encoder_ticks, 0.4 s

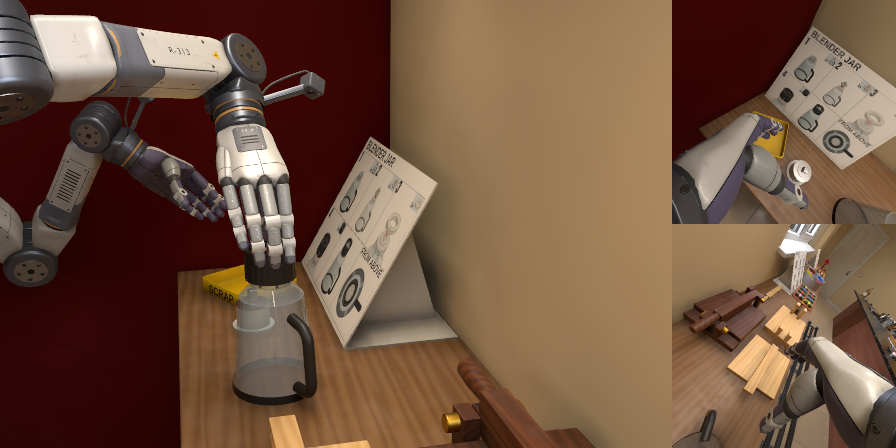R joints 119 22 -117 78 88 -107 130, 618 -225 267, 5 -4 -100, 9 -99 5, 96, tips 15 -12 123, 21 106 124, 4 106 125, -13 107 122, -28 104 102. L joints 27 27 -7 131 24 -102 103, 549 220 199, 51 -61 -60, -56 -77 30, 96, tips 15 12 123, 21 -106 124, 4 -106 125, -13 -107 122, -28 -104 102. Torso joints 624. Base. Camera 526 -1077 541, 19 94 -29, 98 -20 -2
3398,2300,718,2936,3049,831,3530,96,15,-12,123,21,106,124,4,106,125,-13,107,122,-28,104,102,2352,2360,1965,3535,2321,888,3220,96,15,12,123,21,-106,124,4,-106,125,-13,-107,122,-28,-104,102,624,0,0,2048

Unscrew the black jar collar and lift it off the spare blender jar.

3399,2252,694,2840,3168,765,3640,96,15,-12,123,21,106,124,4,106,125,-13,107,122,-28,104,102,2352,2360,1965,3535,2322,888,3220,96,15,12,123,21,-106,124,4,-106,125,-13,-107,122,-28,-104,102,624,0,0,2048
